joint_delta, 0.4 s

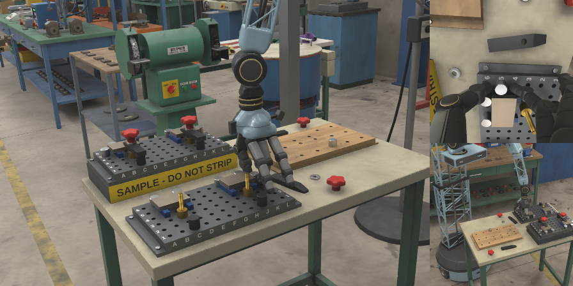R joints -14 70 8 98 -25 15 -117, 643 221 47, -2 1 -100, -93 37 2, 36, tips 0 -31 175, 30 112 166, 0 28 178, -30 113 166. Torso joints 842. Camera -29 1169 570, 60 -72 -35, -78 -63 -6

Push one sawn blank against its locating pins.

R498468508519502515506499t500501500i500512491m500500500r500511491
